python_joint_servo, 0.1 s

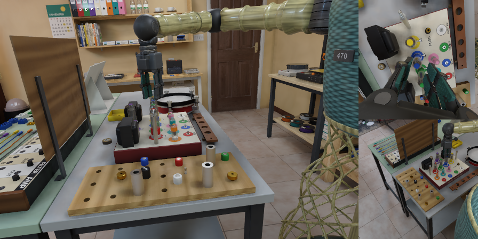R joints 97 60 81 111 -88 -86 -8, 689 -302 182, 0 0 -100, -86 51 0, 37. Torso joints 673. Base. Camera 658 527 361, -7 -94 -33, -99 10 -6
arm.servo_j([1.692, 1.041, 1.405, 1.945, -1.536, -1.496, -0.134])
arm.gripper.move(0.037)
torso.move(0.673)
base.move(0.000, 0.000, 0.000)

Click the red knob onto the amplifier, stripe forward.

arm.servo_j([1.700, 0.996, 1.429, 1.970, -1.511, -1.521, -0.029])
torso.move(0.676)
